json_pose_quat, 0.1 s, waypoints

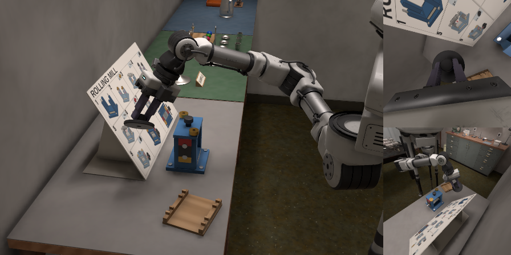R 791 -4 222, 40 35 -85, -43 -75 -51, 28. Base. Camera 227 910 788, 36 -79 -49, -91 -42 1
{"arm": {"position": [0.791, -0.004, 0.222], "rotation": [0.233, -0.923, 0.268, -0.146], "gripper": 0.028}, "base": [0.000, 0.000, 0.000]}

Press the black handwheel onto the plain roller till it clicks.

{"arm": {"position": [0.781, -0.056, 0.226], "rotation": [0.263, -0.911, 0.298, -0.108], "gripper": 0.000}}
